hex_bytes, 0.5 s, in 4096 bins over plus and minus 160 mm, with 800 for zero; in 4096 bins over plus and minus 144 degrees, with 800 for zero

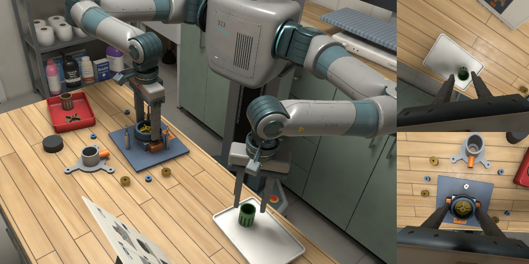R -114 708 918, 0 100 0, -55 0 83, 86. L 163 701 623, 0 100 1, -98 0 20, 52. Camera 777, 3 62 79, 100 -5 0

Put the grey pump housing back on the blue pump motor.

8E2813682802801800546800800800800800800989
